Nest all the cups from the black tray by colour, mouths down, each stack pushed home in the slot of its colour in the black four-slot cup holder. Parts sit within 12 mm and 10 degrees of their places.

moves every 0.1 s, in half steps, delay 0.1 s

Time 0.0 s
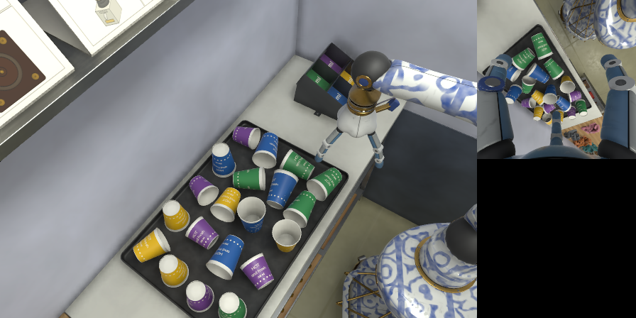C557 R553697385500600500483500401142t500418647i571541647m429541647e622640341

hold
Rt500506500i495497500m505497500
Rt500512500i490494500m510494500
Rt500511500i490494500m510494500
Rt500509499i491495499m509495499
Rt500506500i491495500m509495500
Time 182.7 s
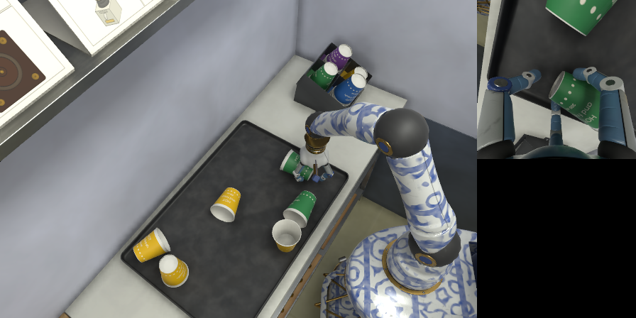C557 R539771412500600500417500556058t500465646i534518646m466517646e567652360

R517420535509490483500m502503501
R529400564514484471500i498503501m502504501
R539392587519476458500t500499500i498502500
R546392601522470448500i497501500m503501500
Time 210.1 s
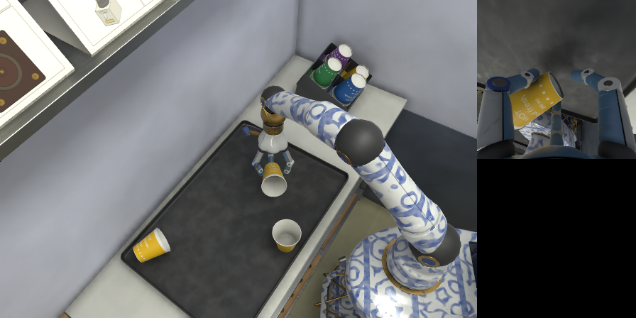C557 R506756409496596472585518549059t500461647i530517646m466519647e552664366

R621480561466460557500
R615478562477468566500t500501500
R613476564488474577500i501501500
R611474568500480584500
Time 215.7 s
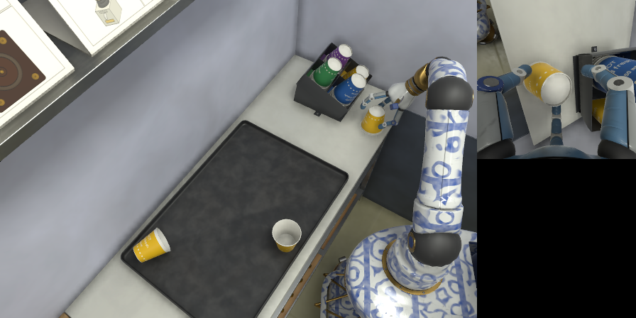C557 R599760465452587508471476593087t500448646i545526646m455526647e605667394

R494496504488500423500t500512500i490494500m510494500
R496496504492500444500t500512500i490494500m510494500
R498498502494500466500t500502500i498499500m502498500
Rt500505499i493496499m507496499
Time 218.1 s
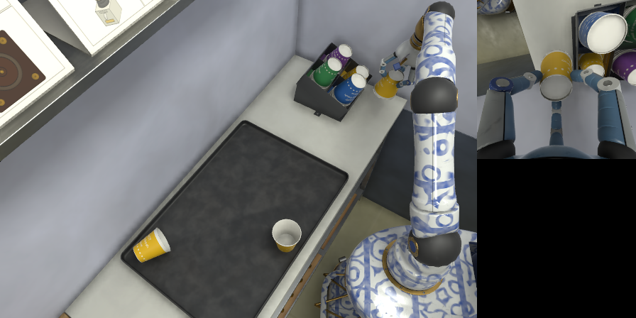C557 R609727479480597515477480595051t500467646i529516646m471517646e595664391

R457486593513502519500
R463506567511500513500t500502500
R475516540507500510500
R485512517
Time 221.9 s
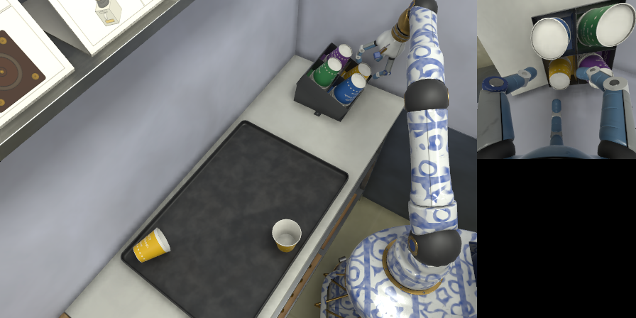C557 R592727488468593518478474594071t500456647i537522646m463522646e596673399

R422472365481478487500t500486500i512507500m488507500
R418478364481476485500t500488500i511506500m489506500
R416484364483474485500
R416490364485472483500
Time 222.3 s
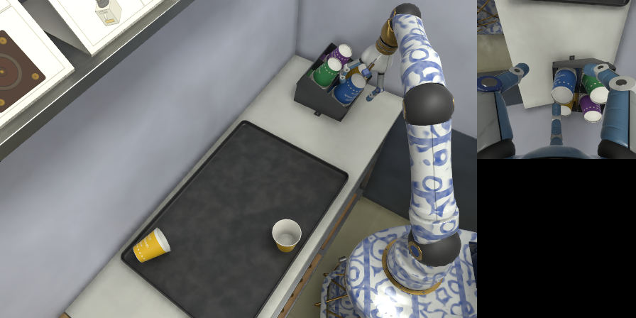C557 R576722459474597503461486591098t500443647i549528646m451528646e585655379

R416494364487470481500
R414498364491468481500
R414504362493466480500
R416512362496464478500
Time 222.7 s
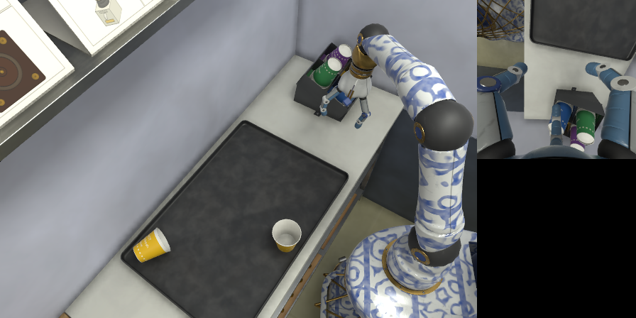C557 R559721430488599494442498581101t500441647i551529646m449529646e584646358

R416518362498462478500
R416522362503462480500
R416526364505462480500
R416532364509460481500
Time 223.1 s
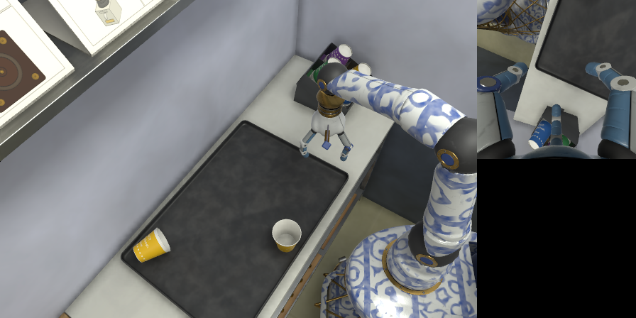C557 R542725401505600494423507563101t500441647i551529646m449529646e588642344

R416536364511458483500
R420538366513458487500
R420540368515458489500
R427546377517460491500
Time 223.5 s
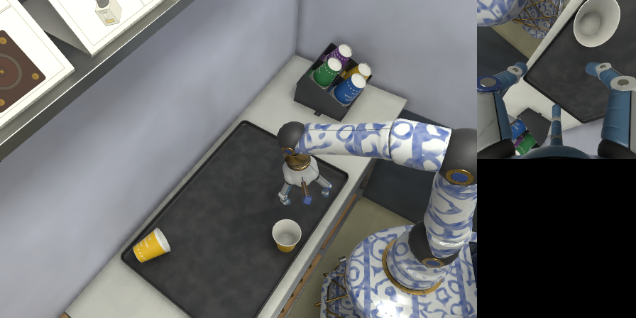C557 R525733373517598508409513538101t500441647i551529646m449529646e585642338

R438548394516466495500
R461544431508478499500
R479536465504488500500
R493522488
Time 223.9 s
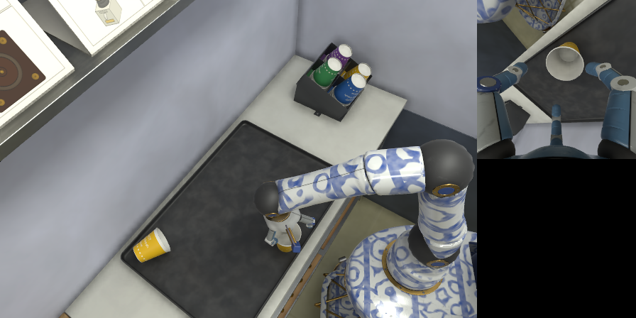C557 R514743354518596521403514520101t500441647i551529646m449529646e575644335

hold
hold
hold
R502514502498498502500
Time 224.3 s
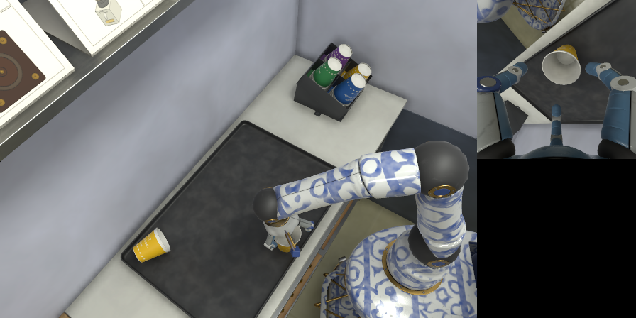C557 R514744353518596522403514519101t500441647i551529646m449529646e573644334

R504528504
R502540504
R500548502t500505500i497498500m503498500
R500548500t500510500i492495500m508496500
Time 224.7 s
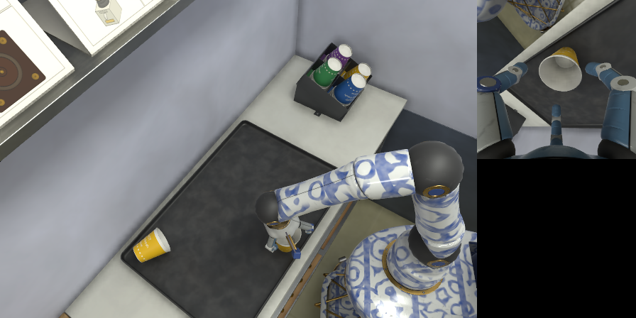C557 R514751354517596521403513518101t500441647i551529646m449529646e572645335

R500542500t500513500i489494500m511494500
R500530500t500508500i489494500m511494500
R500520500t500505500i495498500m505497500
Rt500504500i496498500m504497500
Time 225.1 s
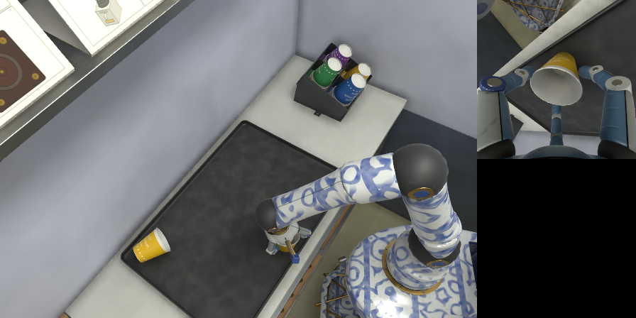C557 R514759354517596521403513518076t500454647i540523646m460523646e567647335

Rt500501500i499499500m501499500
R500500500t500503500i495497500m506497500
Rt500507499i490494499m510494499
R502496500t500509498i489493498m511493498
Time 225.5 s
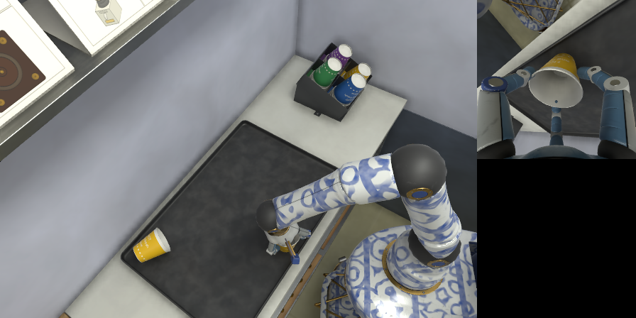C557 R514760354517596521403513518072t500455647i538522646m462522646e566647335

R504478506498500498500
R507460516494502496500i492495498m508495498
R519452545483510493500t500505500i493496499m507496499
R534458576473518490500t500504500i494497499m505496499
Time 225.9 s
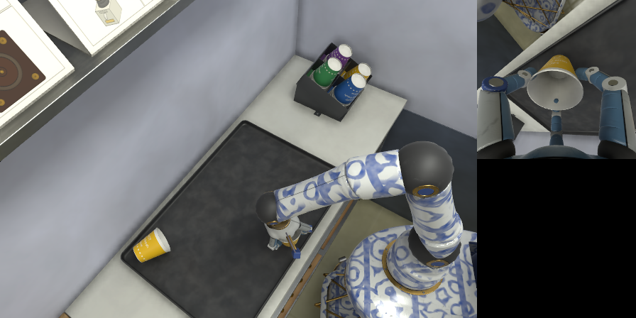C557 R516754356519597518403515519067t500457646i536521646m464521646e569646336

R548472601463524491500t500503499i495497499m504497499
R554484612460526495500t500502499i496498499m503498499
R559492614456526501500i497498500
R560496610457526509500t500503500
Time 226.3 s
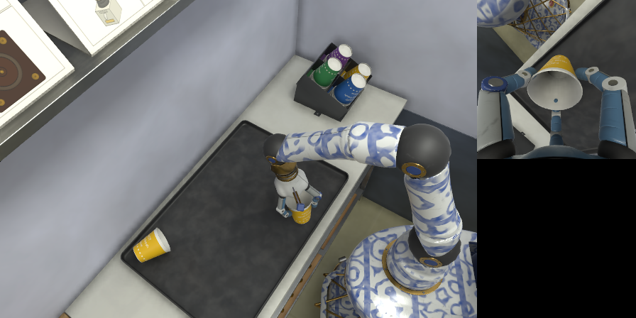C557 R526749377524596487408526529068t500457646i536520646m464520646e570646346

R562500608459526517500t500505499i495497499m505497499
R562502606463528521500i494497499
R564506604468528528500t500508499i491495498m508495499
R566510601470528534500t500507500i492495499
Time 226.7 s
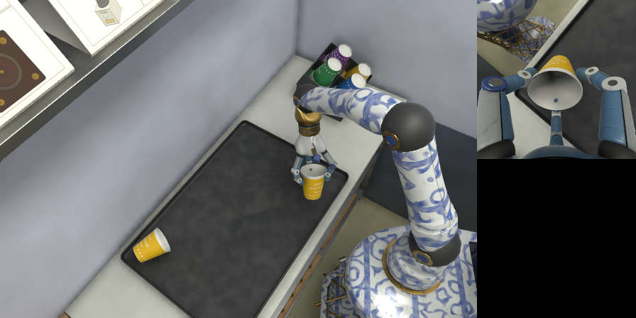C557 R538748399505590456411525539067t500458646i535521646m464520646e570651363

R568514601475530540500t500506500i494495499m507496499
R568518599479534546500t500504500i496496500m505497500
R569522597488536551500t500503500i497498500m503498500
R569526597494540555500t500502500i498499500m501498500
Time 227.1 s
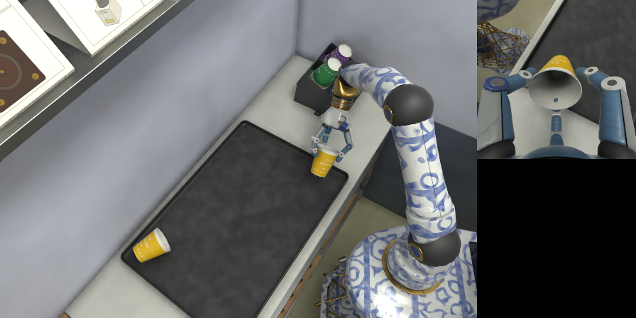C557 R551751420467576444418506556066t500458647i536520647m465520646e578660383

R571530599502544558500t500501500m501499500
R573536599512548559500i499499500m500499500
R569538593522552557500t500501500
R560540584526550550500t500501500i500500499m501500500
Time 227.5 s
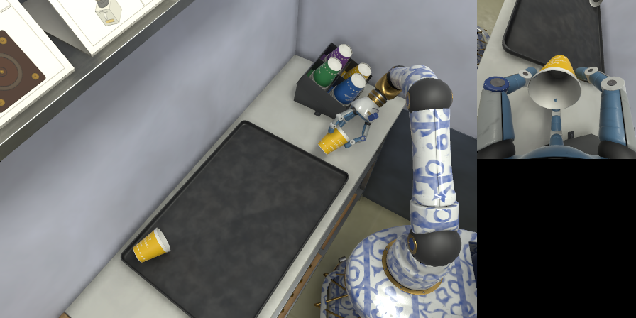C557 R565757442424555465444473578067t500457647i536520647m464520647e597673399

R540536555520536533500m501500500
R518528529513522517500
R505516510t500500499
hold
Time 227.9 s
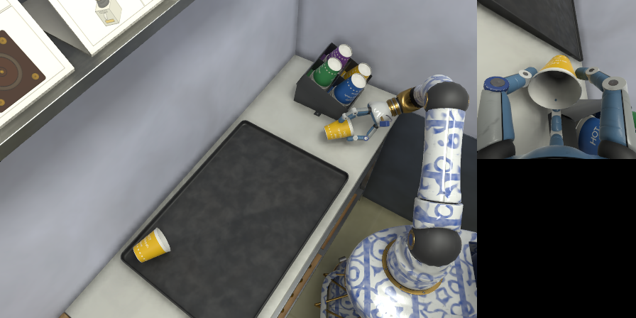C557 R572763454409539490471453583068t500457647i536521646m464520647e611681404

R498500500
Rt500504500i496498500m503498499
Rt500507499i493496499m507496498
Rt500507499i492495499m508496498
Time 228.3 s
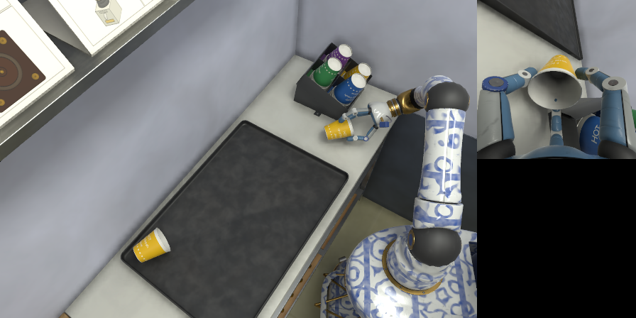C557 R572763454409539490471453583067t500458646i536521646m464520646e612682404

R498500498t500505499i495496499m505497499
Rt500503500i496497500m503498500
Rt500502500i498498500m502498500
Rt500501500i499499500m501499500
Rt500501500m500499500
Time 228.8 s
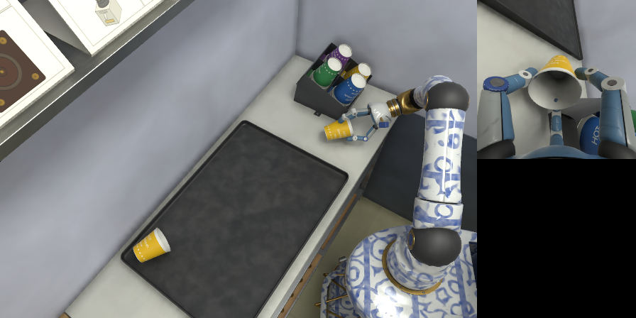C557 R572763454409540490471453583067t500458647i536520646m465520646e612682404

hold
R500504500498502504500t500501500i499500500
R500512498493504511500i500501500m501500500
R500520496491504513500t500501500
R500524498493504513500m500501500
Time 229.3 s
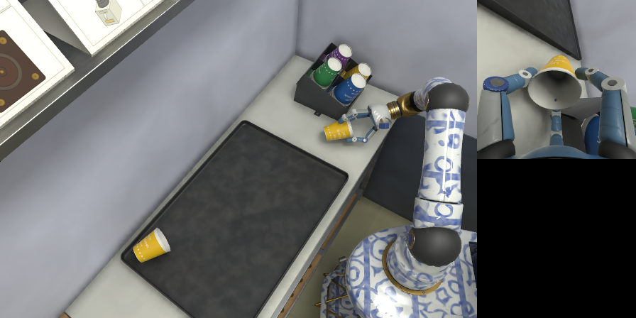C557 R572765453407535491475455585068t500457647i536521647m464520646e613683405

R500522498495504508500t500500499m500499500
R500518498t500499500m500499500
R500512500500500502500i501500500m499500500
R500508500t500498500m498501500
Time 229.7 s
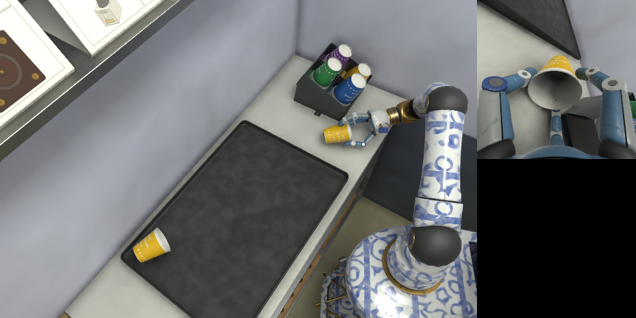C557 R572769453405530492478456587069t500456646i536521647m463520647e615689407

Rt500498500i502501500
Rt500497500i503502500m497502500
Rt500492500i508505500m493505500
Rt500493500m493505500
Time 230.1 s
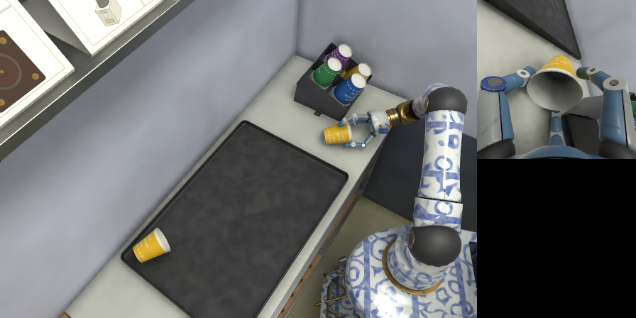C557 R572770453405529491478456587075t500454647i539522647m461522647e615690408

hold
Rt500502500i500499500m501500500
Ri499499500m501499500
hold
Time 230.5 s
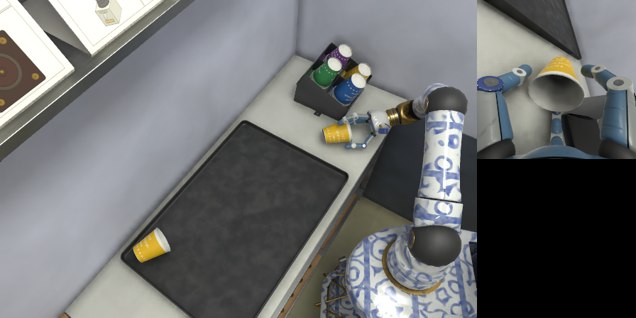C557 R572770453405529491478456587086t500449647i544525647m456525647e615690408

hold
R508494501t500497500i502501500m498501500
R526484502
R548466502498498496500
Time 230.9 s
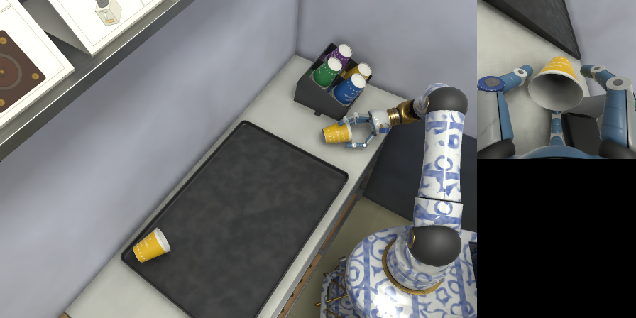C557 R573769453405529491478456587086t500449647i544525647m456525647e615690408

R566446501493492488500
R566434495486482473500
R539432485477472454500
R505438480473468438500t500502500i498499500m502499500
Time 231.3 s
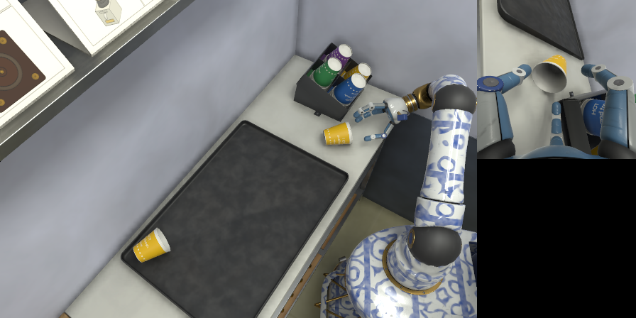C557 R586758452411542481465466587088t500447647i545526647m455526647e617684405

R472450480479468429500t500506500i493496500m507496500
R453462485487472427500t500501500i498499500m502499500
R437472495495478426500t500501500
R428480501503482428500t500499500
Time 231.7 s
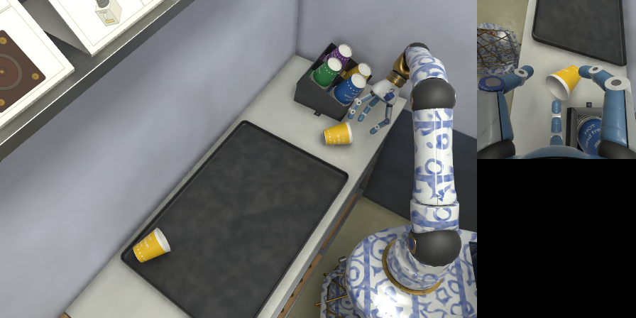C557 R581750448447574458440503580081t500451647i542524647m458524647e600675400

R418488508511484433500
R411494515519488436500
R403496521526492440500
R403502521530494446500
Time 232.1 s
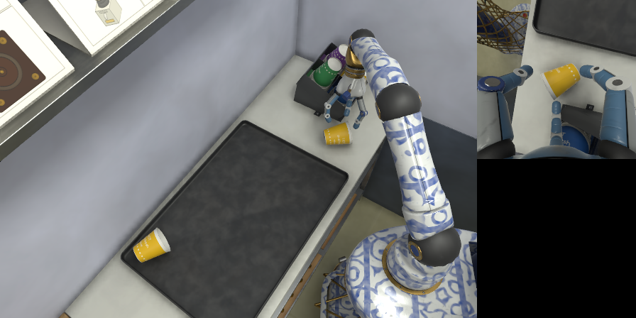C557 R565748450492593463440525576083t500450647i543525647m457525647e578672395

R409514521533494453500
R431522515528496466500
R460528507519498481500
R484524501e473506486
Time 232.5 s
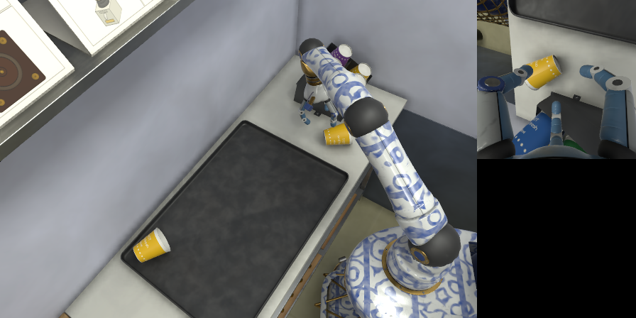C557 R550751454521596482446527580083t500450647i543525647m457525647e560676389

R496512500504500498500
hold
hold
hold
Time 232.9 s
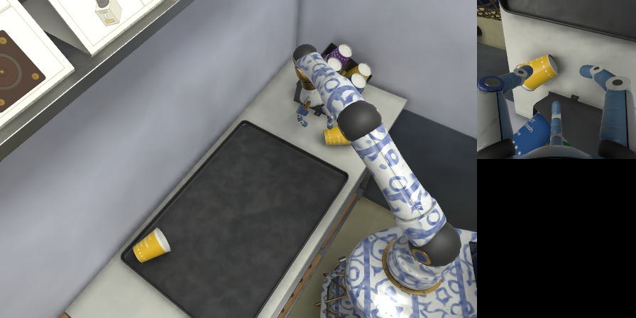C557 R549754454523596485446526580083t500450647i543525647m457525647e556677387

hold
hold
hold
R506498494500502500500t500499500i501501500m499501500
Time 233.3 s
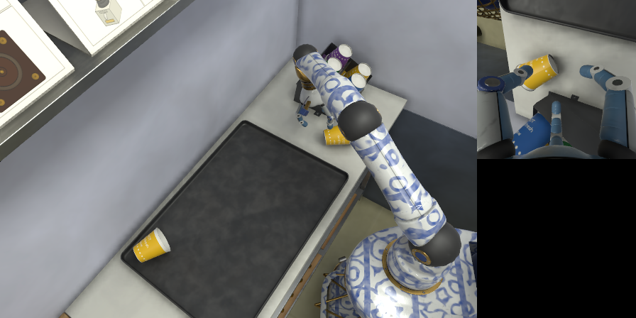C557 R549754454523596485446526580083t500450647i543525647m457525647e557677387

R513498489500504500500t500498500i502501500m498501500
R517512487
R519532489500504500500
R517550489
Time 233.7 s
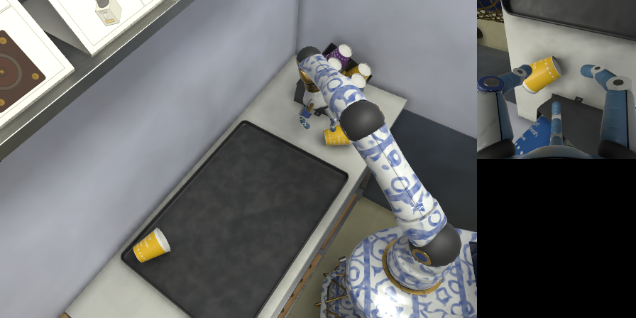C557 R551756452523596484448526581086t500449647i544525647m456525647e557675386

R517560487t500503500i497499500m503499500
R515560489t500509500i493496500m508496500
R513554491t500502500i498499500m502499500
R510540493t500505499i493496499m507496499
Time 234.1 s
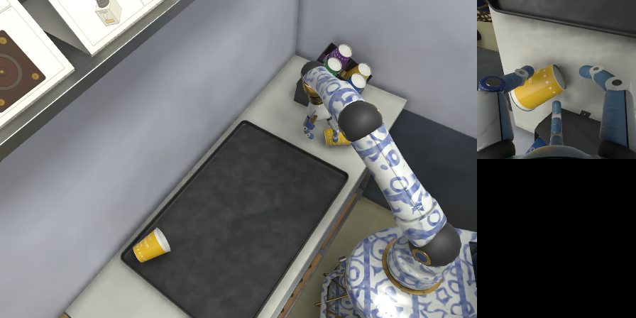C557 R555768450523596484449526582077t500454647i541524647m460524647e556676386

R506526496t500504500i497498500m503498500
R502512498i496497500m504497500
R502504498t500500501i500500501m500500501
Rt500503500i496498500m504497500
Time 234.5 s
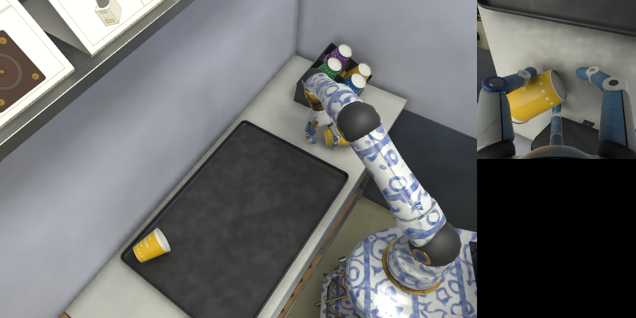C557 R556773449523596484449526582070t500456647i537521646m463522646e556677387

Rt500507498i492495498m509495498
Rt500509498i489494497m512493497
Rm510493498
R500484502t500510499i493496499m510490498
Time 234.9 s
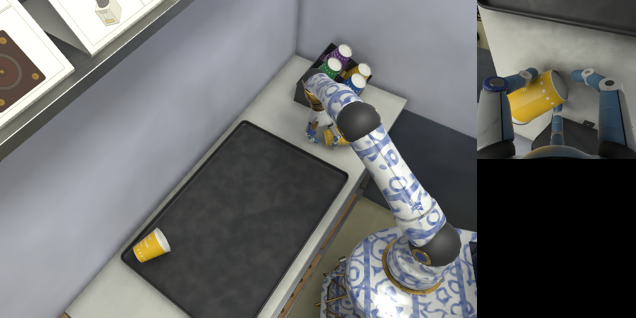C557 R556773449523596484449526582060t500458646i528516645m467522646e556677387

R500458502498500502500t500508499i499499500m505491499
R504414502493504511500t500505499i502501501m502492499
R510364505486508523500t500503500i505503502m500493500
R519338511477514540500i505503502m500495500
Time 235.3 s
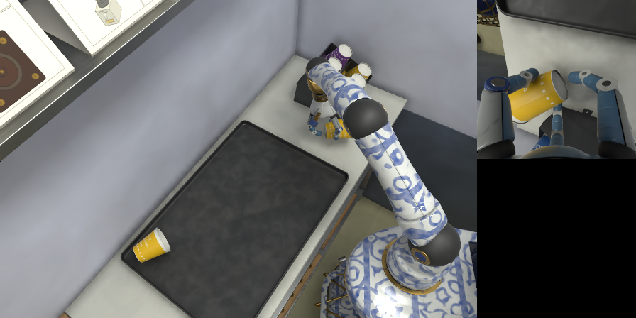C557 R556760449517597481449526582057t500459646i526515645m467521646e559673386

R525340516472520556500t500502500i504503501
R536354523473524570500i503502500m501498499
R544368527478528580500i503501500
R555384534486530585500t500501500
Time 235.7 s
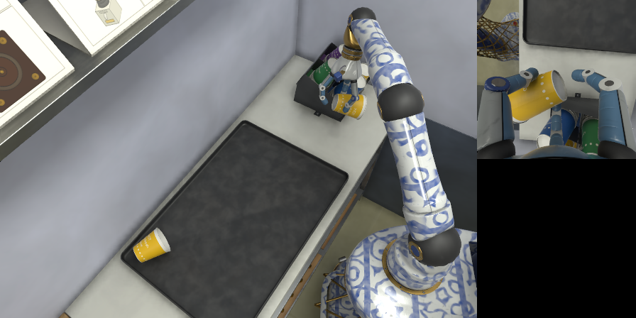C557 R560730452480592466451520585062t500459647i531518646m466520647e578668392

R563400543499534590500m501499500
R574420551509538592500i501501500
R582442556519542589500
R587468564528548584500e585504490
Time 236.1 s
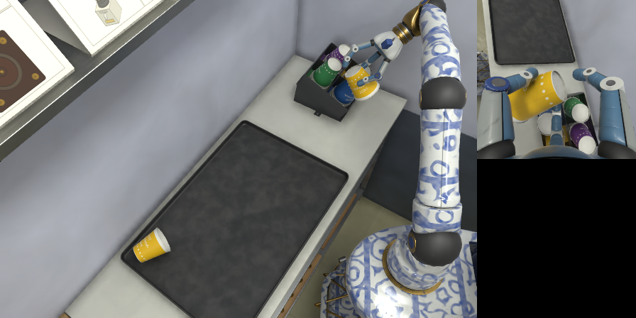C557 R573706462419555480470491595064t500459647i533519646m465520647e602669396

R591490569536554578500e572508491
R592512575541560571500
R594534581545564567500
R580562582544564557500m502498500
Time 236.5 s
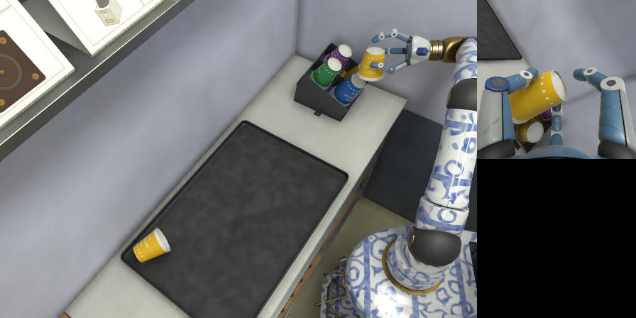C557 R592703479403504523520462590064t500459647i533519646m465520647e618671395

R558588580541562545500i499500500
R529592564530548530500
R507574540515528515500
R497546520505514508500
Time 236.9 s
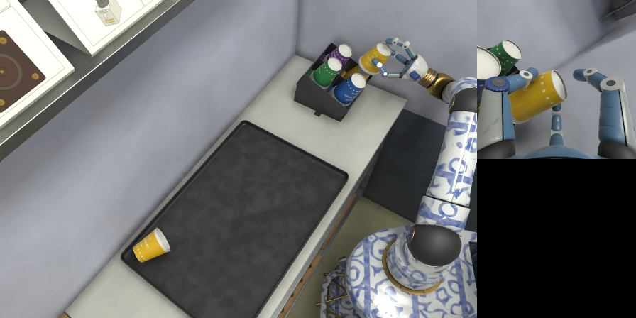C557 R602719494421468553562454564064t500459647i533519646m465520647e627686402

Ri501500501m501499500
R498506502500502500500
Ri501500500
R500500500
hold
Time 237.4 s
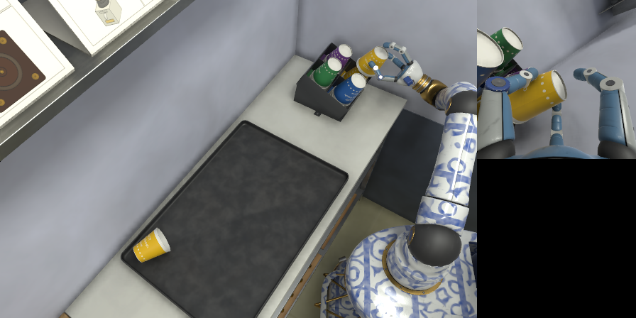C557 R602722496424466555565454561064t500459647i534519646m465520647e628690404

hold
R502500500
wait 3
R492512501
R486526503502500500500
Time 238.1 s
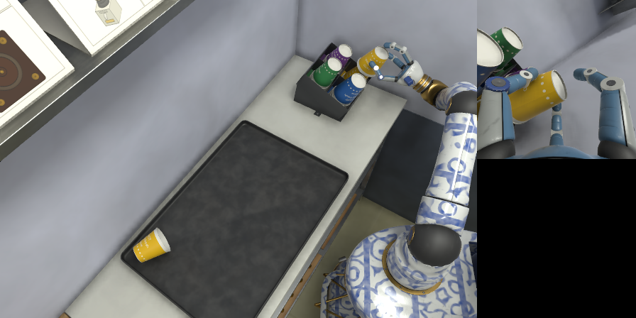C557 R602722496424466555565454561064t500459647i534519646m465520647e628690404

R480540507
R479548510
R477552512
R479552512
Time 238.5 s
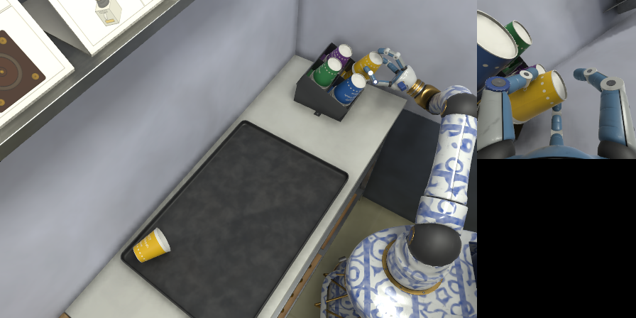C557 R599730497424465555565453560064t500459647i534519646m465521647e627696407

R481548511
R485542509500500500500t500501500m500499500
R490528507t500501500
R494518504t500499500m499500500
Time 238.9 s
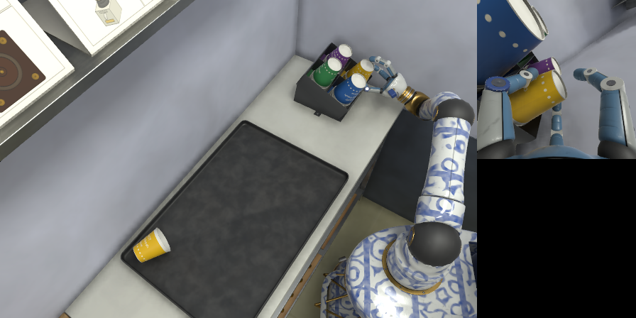C557 R595740500424465555565453560064t500459647i534519646m465521647e626705410

R494512502t500498500i501501500m499501500
R496508502t500498500i502501500m499501500
R498504500t500497500i503502500m498501500
Rt500494500i506503500m494502500
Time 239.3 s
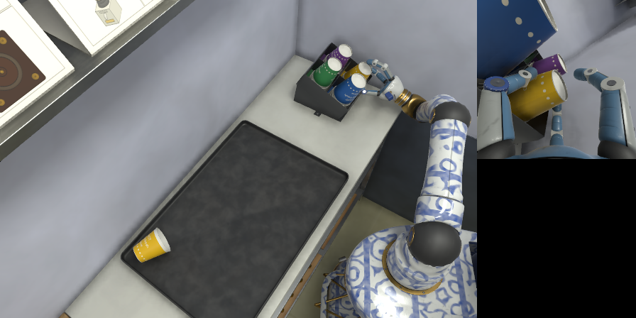C557 R594743501424465555565453560068t500457647i534520646m464522647e625707411

Rt500489499i510506500m489505499
Rt500492499i509505500m491504499
R500496500t500496500m495503500
R506482496
